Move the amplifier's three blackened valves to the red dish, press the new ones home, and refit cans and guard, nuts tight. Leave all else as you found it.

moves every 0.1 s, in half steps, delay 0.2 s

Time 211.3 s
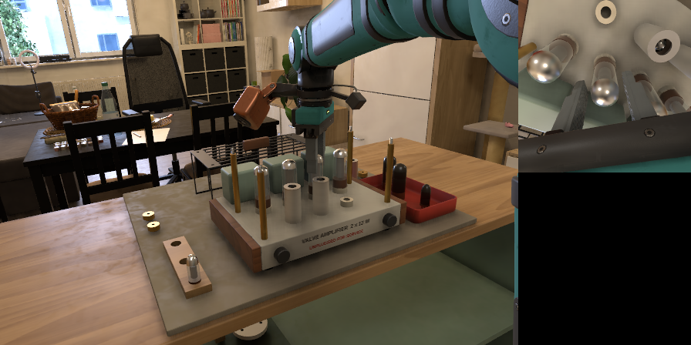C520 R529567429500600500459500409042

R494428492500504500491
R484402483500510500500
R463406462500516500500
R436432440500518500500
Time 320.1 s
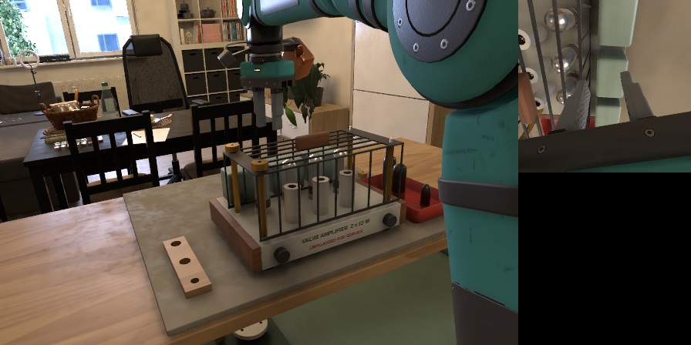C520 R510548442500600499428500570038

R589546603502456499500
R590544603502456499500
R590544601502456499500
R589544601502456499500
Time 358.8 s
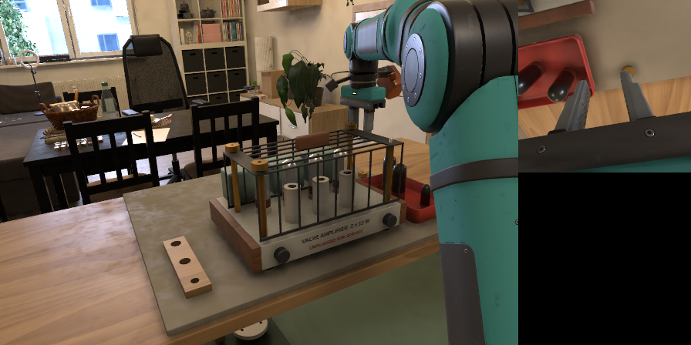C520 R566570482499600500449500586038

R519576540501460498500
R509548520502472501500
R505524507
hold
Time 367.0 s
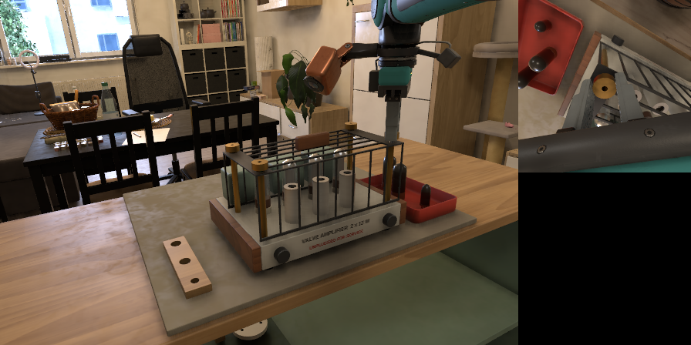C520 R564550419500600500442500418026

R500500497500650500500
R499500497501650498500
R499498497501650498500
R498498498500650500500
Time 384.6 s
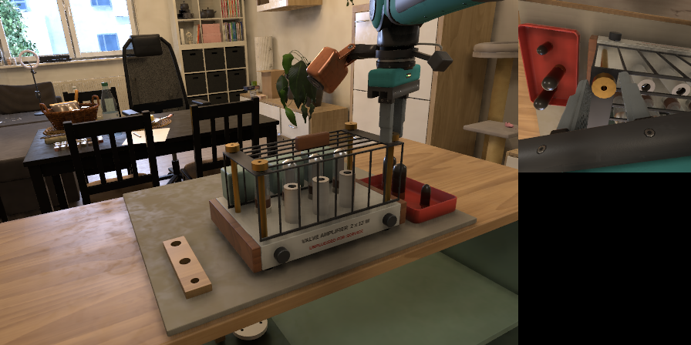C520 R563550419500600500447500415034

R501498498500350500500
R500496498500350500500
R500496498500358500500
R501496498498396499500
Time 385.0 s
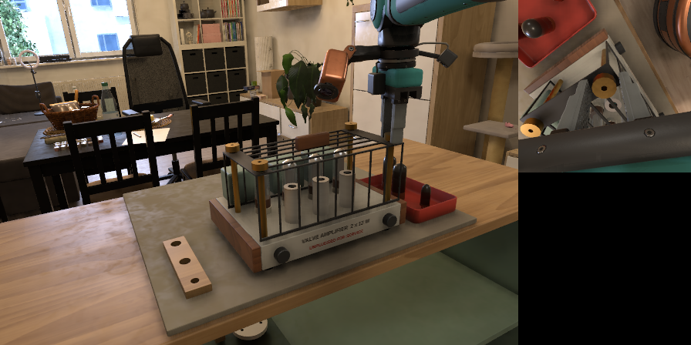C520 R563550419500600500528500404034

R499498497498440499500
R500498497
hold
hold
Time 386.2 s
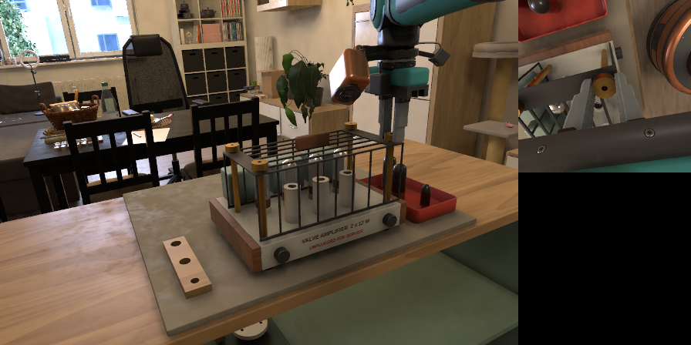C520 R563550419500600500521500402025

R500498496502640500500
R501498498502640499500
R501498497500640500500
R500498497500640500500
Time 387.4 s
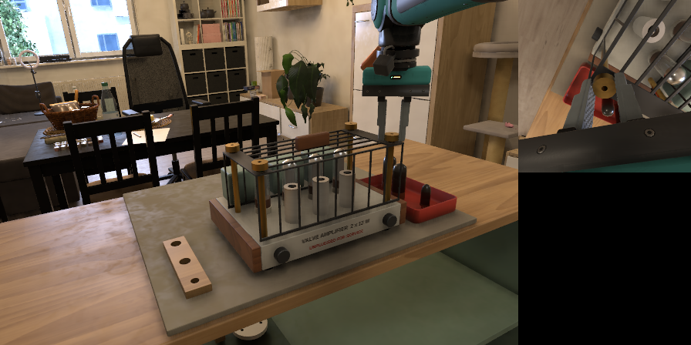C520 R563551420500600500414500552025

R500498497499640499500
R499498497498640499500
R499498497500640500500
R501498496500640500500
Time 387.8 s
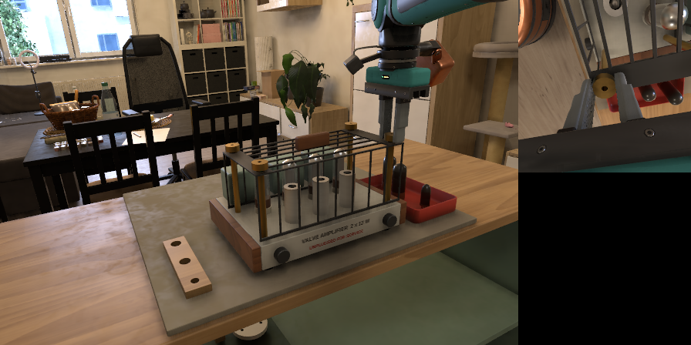C520 R563551420500600500475500597025

R500498496500640500500
R499498496498640500500
R501498497498640501500
R500498497498640501500
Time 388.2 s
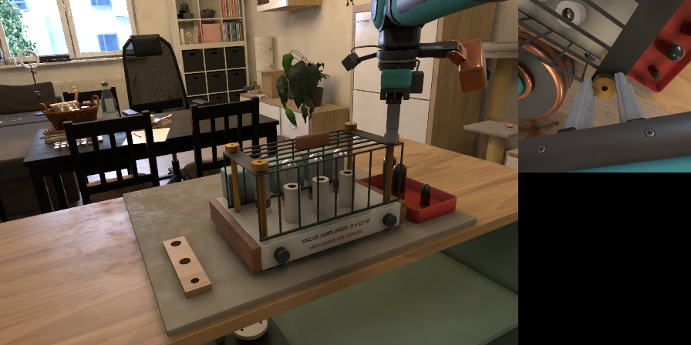C520 R563551419500600501550500586024

R500498497499634501500
R499498497500598500500
hold
hold
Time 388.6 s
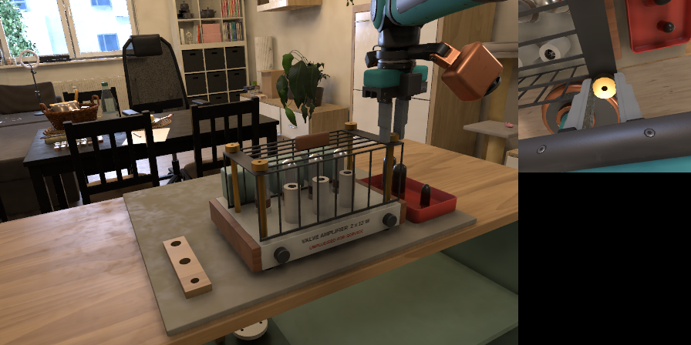C520 R563551419500600500596500528024

hold
hold
hold
R500498498500454500510
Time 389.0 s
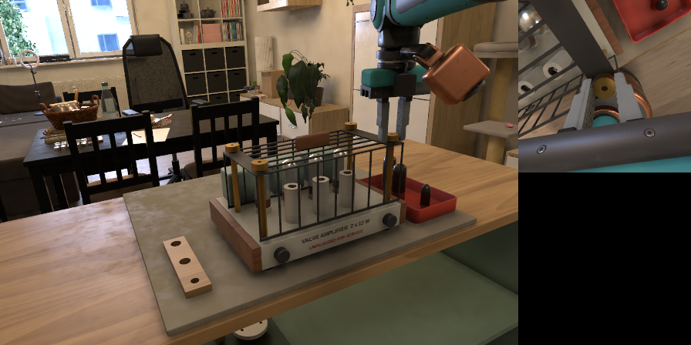C520 R563551419500600500599500513024

R500496498500408500500
R500496498500368500500
R499496496500354500500
R500498496500350500500
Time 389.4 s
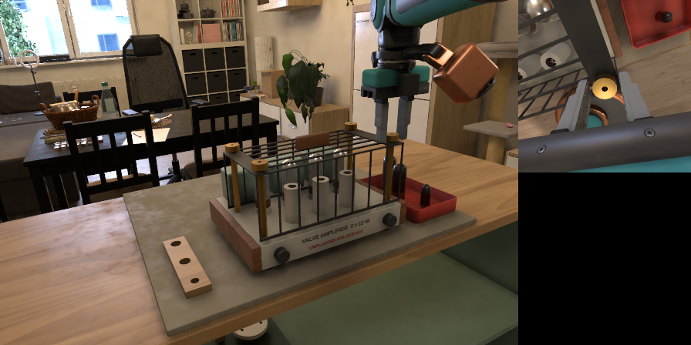C520 R563551420500600500587500549034

R500498497500350500500
R500498497500350500500
R501496497502350499500
R501496496502348500500
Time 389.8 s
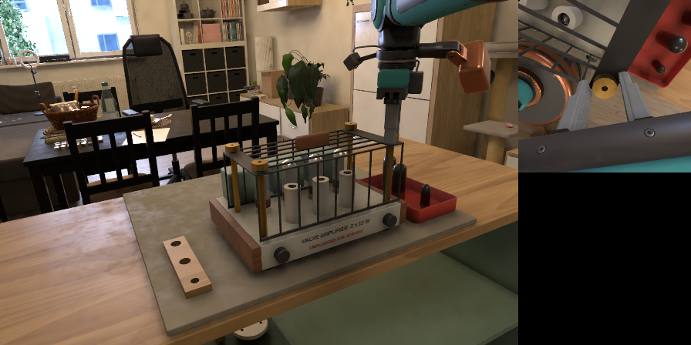C520 R563551420500600499523501597034

R500496496502348500500
R501498496502348500500
R499498497500350500500
R499498497500350500500
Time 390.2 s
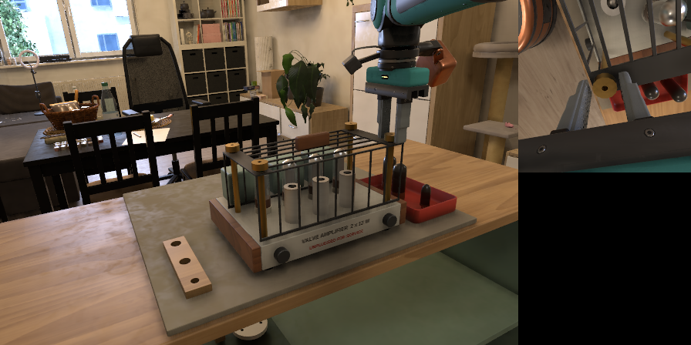C520 R563551419500600500443500582034

R500496497500350500500
R501496497501348502500
R501496497501348502500
R502498498500348502500
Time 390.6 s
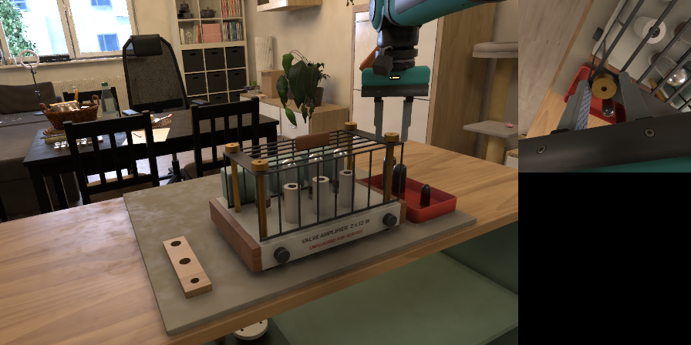C520 R563551419501600500401501513034

R500498498500350502500
R501498498499350502500
R499498497500350500500
R500498497500350500500
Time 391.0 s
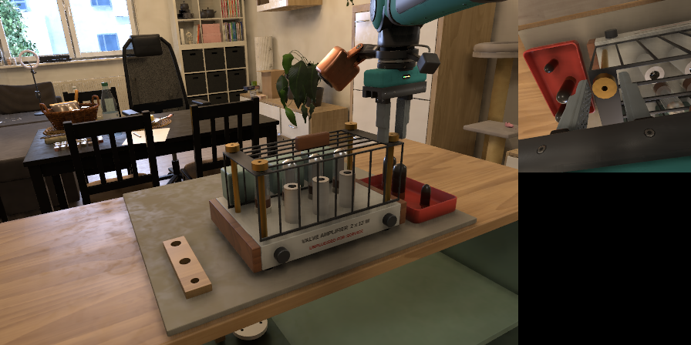C520 R563551420500600500424500435034

R500496497500348500500
R501496497498348501500
R501496498498348500500
R500498498500350500500
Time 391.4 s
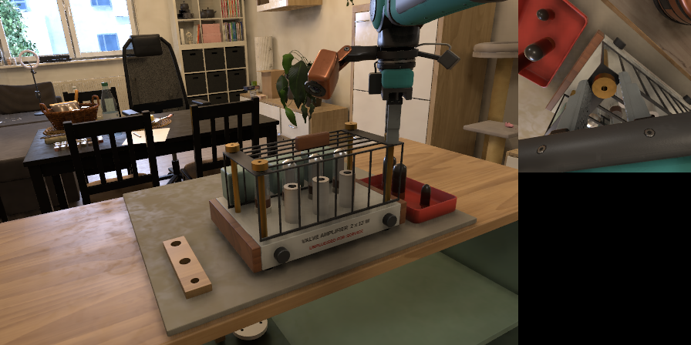C520 R563551419500600500497500400034

R498498498500358500500
R500498496500396500500
hold
hold
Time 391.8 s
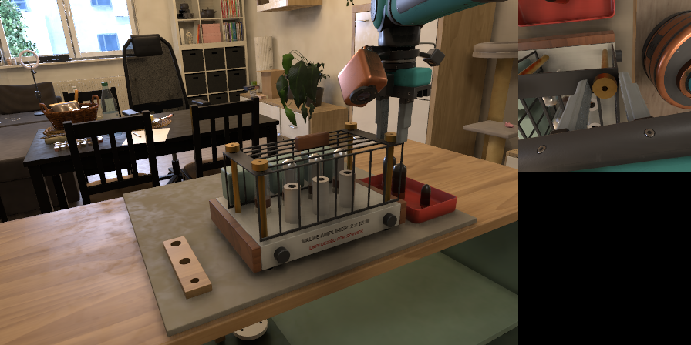C520 R563551420500600500568500427034

R500496497500494500500
hold
hold
hold
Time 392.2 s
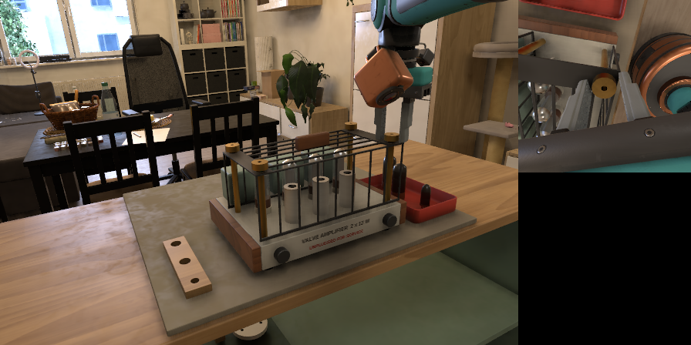C520 R563551419500600500575500434034

R500498497500546500478
R500498497500592500500
R500498497500630500500
R500498497500644500500
R499498497500648500500
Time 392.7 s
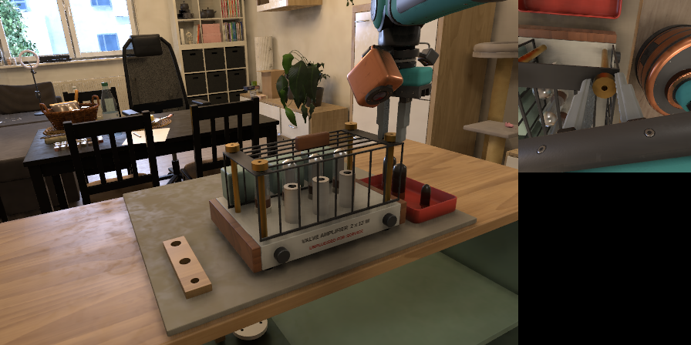C520 R563551419500600500554500416025

R501498498500648500500
R500498496500648500500
R499498496500648500500
R501498497500650500500
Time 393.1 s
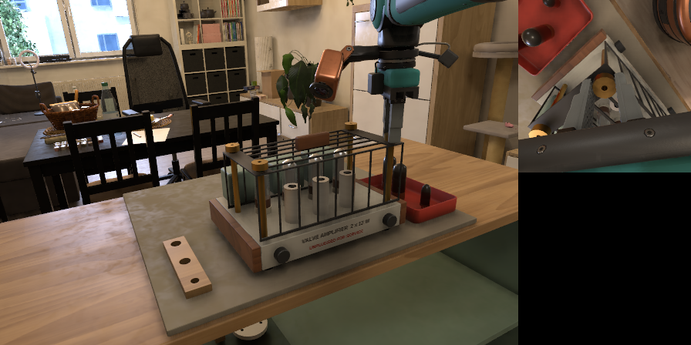C520 R563551420500600500476500403025

R501498497500650500500
R500498497500650500500
R499498497500648500500
R500498496502648501500
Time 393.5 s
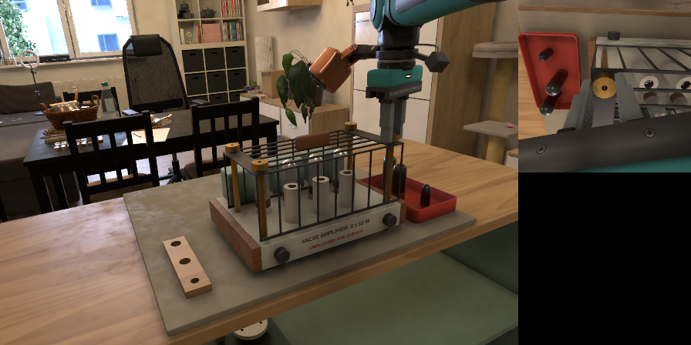C520 R563551420500600499412500452025

R501498496502648498500
R500498496502650498500
R499498496500650500500
R500498496500650500500
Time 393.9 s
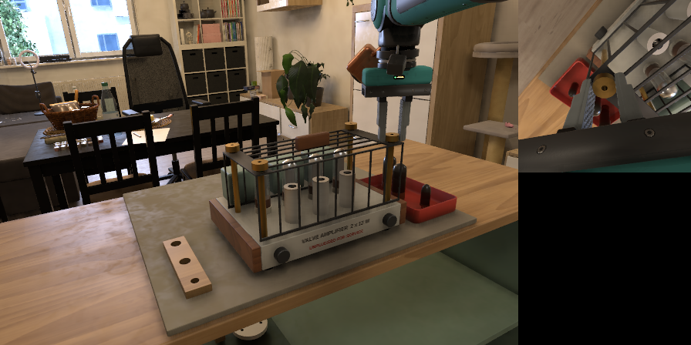C520 R563551420500600500405500531025

R500498497500648500500
R500498497500648500500
R499498497500642500500
R499498497500604500500
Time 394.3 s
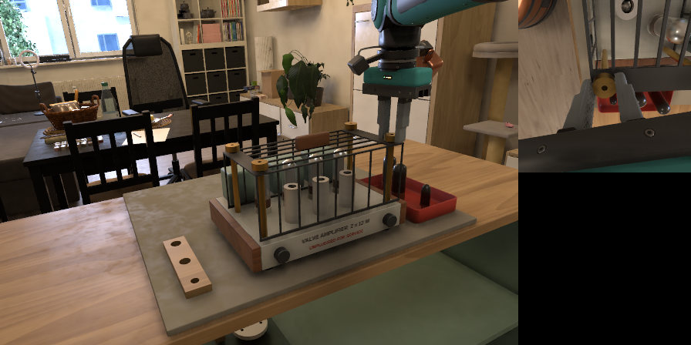C520 R563551420500600500458500591025

R500498498500560500500
hold
hold
R500498496500506500500
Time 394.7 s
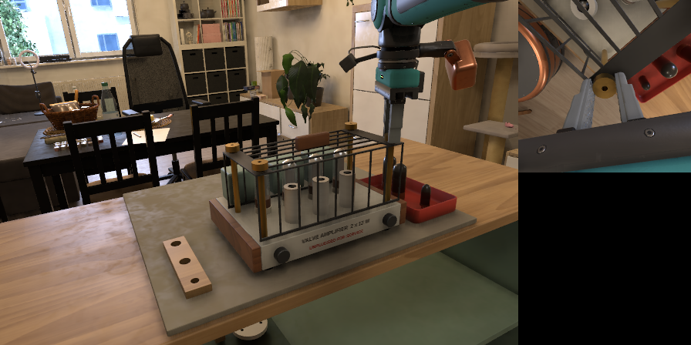C520 R563551420500600500510500599026

hold
hold
hold
R499498496500540500500
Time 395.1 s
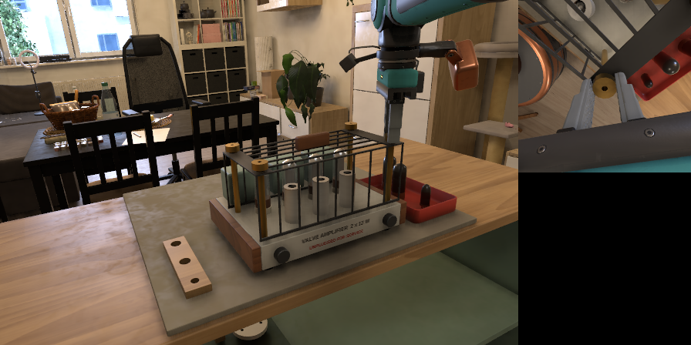C520 R563551420500600500512500599026

R499498496500578500500
R502498498500608500500
R501498498500620500500
R501498497498622501500
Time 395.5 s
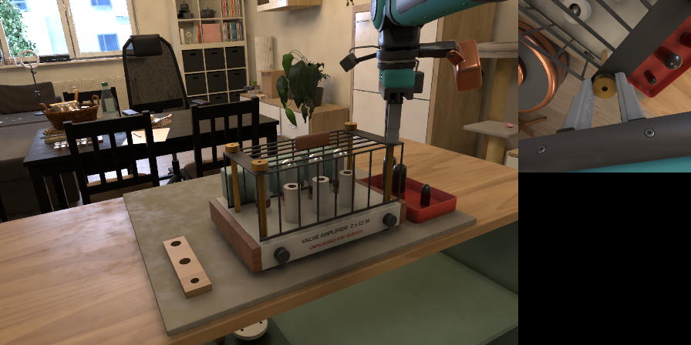C520 R563551420500600501535500594026

R501498497498616501500
R500498497499584501500
R500498497500550500500
hold
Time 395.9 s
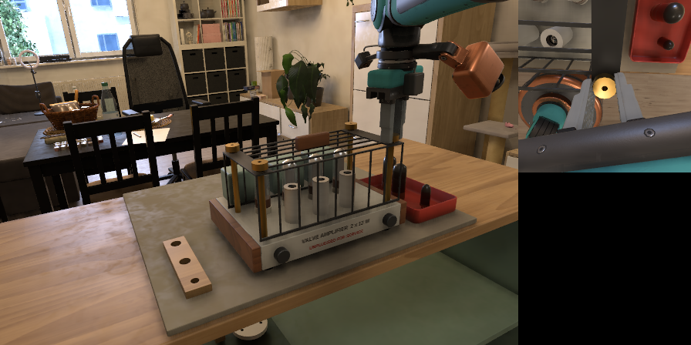C520 R563551420500600500584500554026

hold
hold
hold
R500498496500502500512
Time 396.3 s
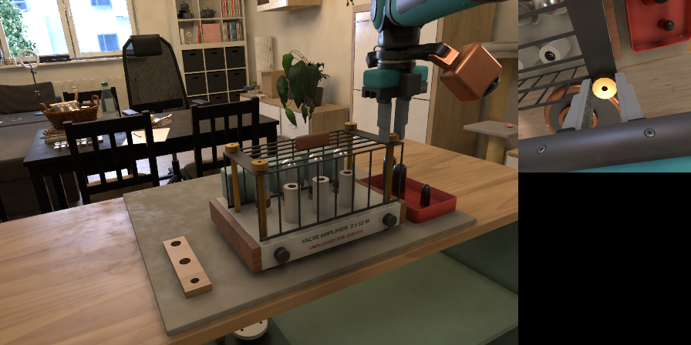C520 R563551420500600500591500542026

hold
hold
hold
R501484498500502500522
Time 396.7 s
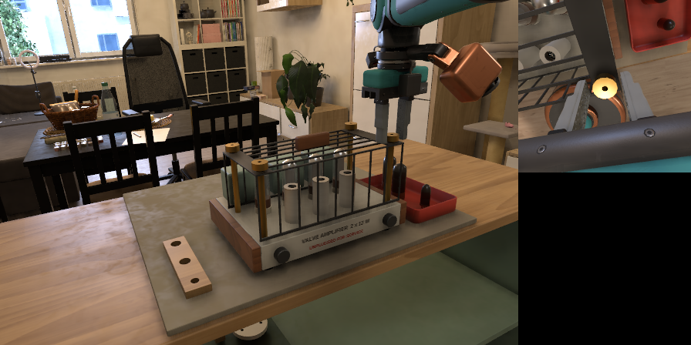C520 R563551419500600500591500542038

R501462498
R500434491500500500500
R498408479
R497390468
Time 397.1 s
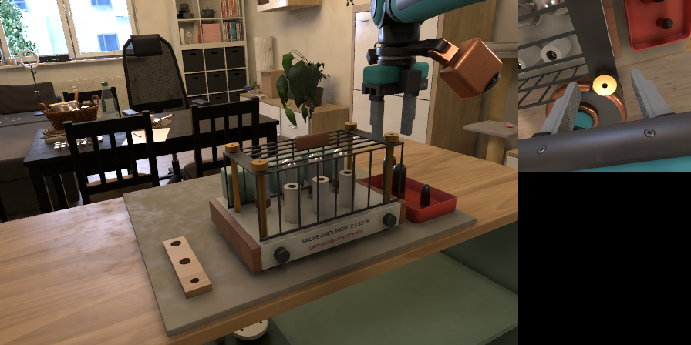C520 R563547419500600500591500541060

R498378462
R498376457
R497378454
R496404456
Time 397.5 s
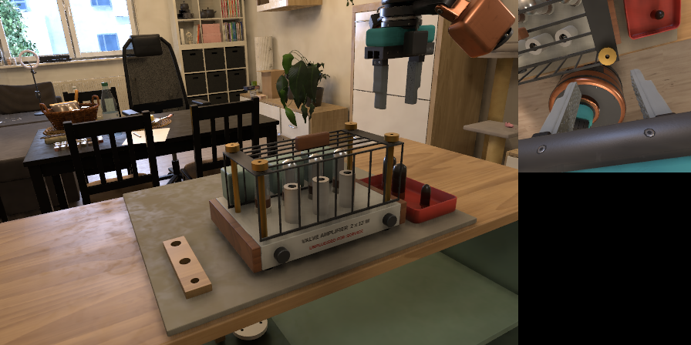C520 R563529414500600500591500541060

R496446461
R498484471
hold
R500502489
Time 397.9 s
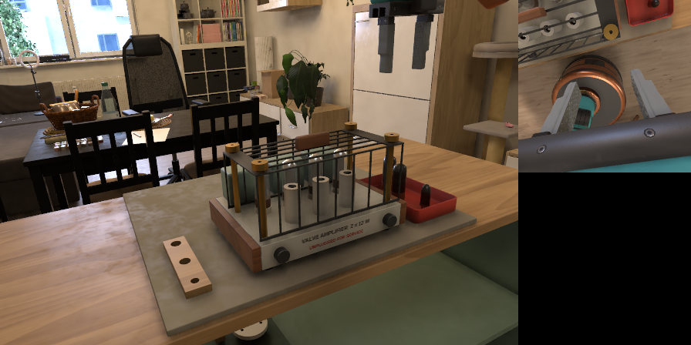C520 R562518408500600500591500541060

hold
hold
hold
hold
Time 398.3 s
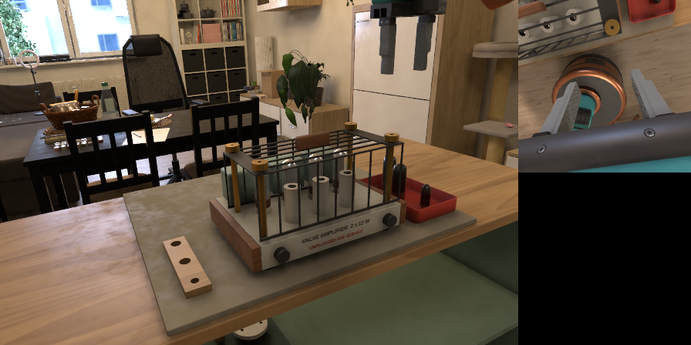C520 R562518408500600500591500541060

hold
hold
hold
hold
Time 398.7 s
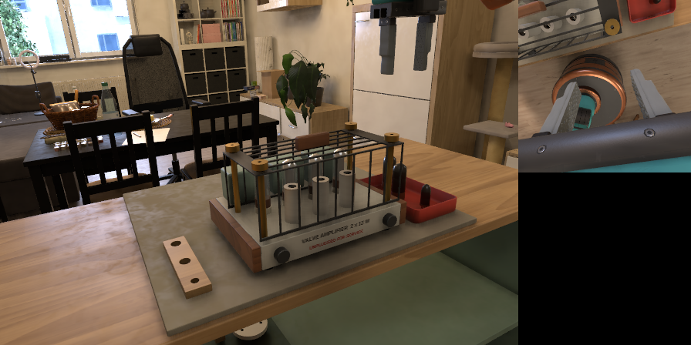C520 R562518408500600500591500541060

hold
hold
hold
hold
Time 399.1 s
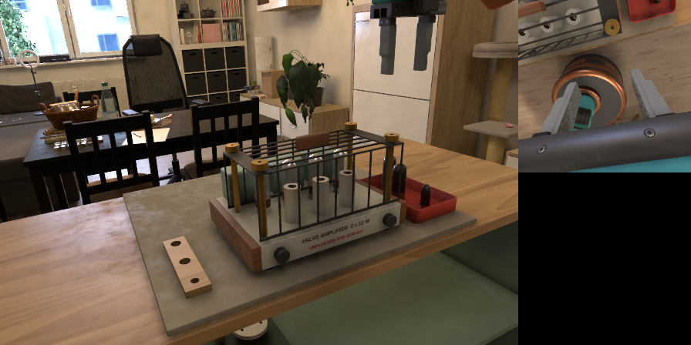C520 R562518408500600500591500541060

done
